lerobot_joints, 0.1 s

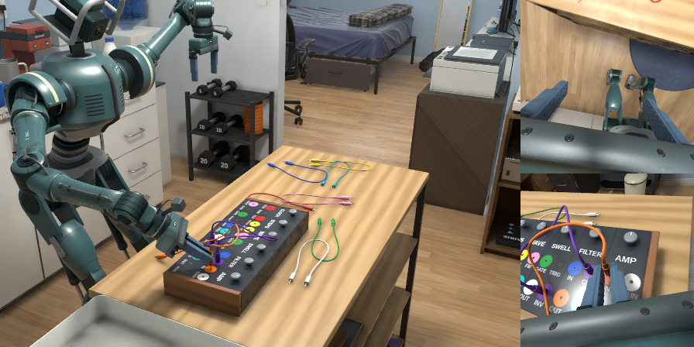R joints 66 46 -63 53 102 -41 -38, 707 -365 898, 70 37 -61, 46 -89 0, 10. L joints -20 126 52 115 -48 96 -130, 331 251 1152, 0 0 -100, 0 -100 0, 110. Torso joints 358. Base. Camera 1331 -1335 1621, -41 82 -41, 89 45 1
{"right_j1.pos": 65.7, "right_j2.pos": 46.3, "right_j3.pos": -63.5, "right_j4.pos": 53.2, "right_j5.pos": 101.5, "right_j6.pos": -40.6, "right_j7.pos": -38.4, "right_grip.pos": 9, "left_j1.pos": -20.1, "left_j2.pos": 126.3, "left_j3.pos": 51.9, "left_j4.pos": 114.9, "left_j5.pos": -47.9, "left_j6.pos": 96.5, "left_j7.pos": -129.8, "left_grip.pos": 100, "t1.pos": 357.8, "forward.pos": 0.0, "left.pos": 0.0, "turn_left.pos": 0.0}

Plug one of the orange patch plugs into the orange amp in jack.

{"right_j1.pos": 65.1, "right_j2.pos": 45.9, "right_j3.pos": -63.2, "right_j4.pos": 52.5, "right_j5.pos": 101.6, "right_j6.pos": -40.1, "right_j7.pos": -39.3, "right_grip.pos": 0, "left_j1.pos": -20.2, "left_j2.pos": 126.4, "left_j3.pos": 51.9, "left_j4.pos": 114.8, "left_j5.pos": -47.9, "left_j6.pos": 96.4, "left_j7.pos": -129.9, "left_grip.pos": 100, "t1.pos": 357.8, "forward.pos": 0.0, "left.pos": 0.0, "turn_left.pos": 0.0}
